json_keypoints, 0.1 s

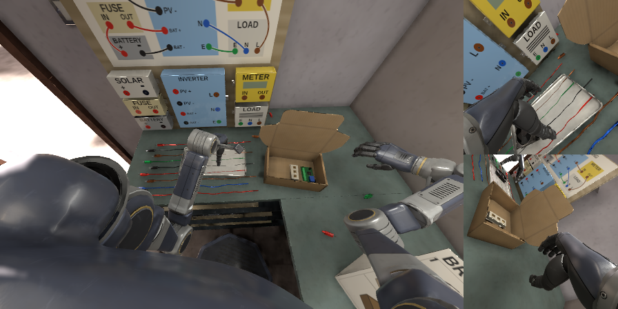R 586 -346 150, 42 24 -87, 25 90 37, 56, tips 15 12 124, 21 82 125, 4 82 125, -12 83 121, -27 85 109. L 447 200 112, 0 0 -100, -99 -14 0, 91, tips 15 6 124, 21 -99 125, 4 -100 125, -13 -100 122, -28 -97 106. Base. Head 20 55. Camera 100 24 664, 53 20 -82, 35 -94 0
{"right": {"points": [535.4, -375.0, 254.6, 577.0, -380.0, 136.0, 595.7, -312.3, 163.7], "thumb": [14.6, 11.6, 124.2], "index": [21.2, 81.8, 125.2], "middle": [4.3, 82.3, 125.5], "ring": [-12.3, 82.7, 121.4], "little": [-27.2, 84.7, 109.0]}, "left": {"points": [446.3, 200.8, 231.7, 391.8, 192.4, 111.6, 501.4, 208.3, 111.7], "thumb": [15.1, 6.2, 124.3], "index": [21.4, -99.4, 125.3], "middle": [4.2, -99.7, 125.4], "ring": [-12.8, -100.3, 121.6], "little": [-27.6, -97.0, 106.1]}, "base": [0.0, 0.0, 0.000], "head": [0.357, 0.968]}

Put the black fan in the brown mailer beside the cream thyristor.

{"right": {"points": [535.5, -374.9, 254.6, 577.0, -380.0, 136.0, 595.7, -312.2, 163.7], "thumb": [14.6, 11.5, 124.2], "index": [21.2, 82.0, 125.2], "middle": [4.4, 82.4, 125.5], "ring": [-12.2, 82.9, 121.4], "little": [-28.0, 85.2, 108.8]}, "left": {"points": [441.5, 250.1, 227.3, 387.1, 242.1, 107.2, 496.2, 258.1, 107.4], "thumb": [15.2, 5.9, 124.4], "index": [21.4, -99.3, 125.3], "middle": [4.2, -99.4, 125.4], "ring": [-12.7, -100.5, 121.6], "little": [-28.3, -99.6, 104.7]}}
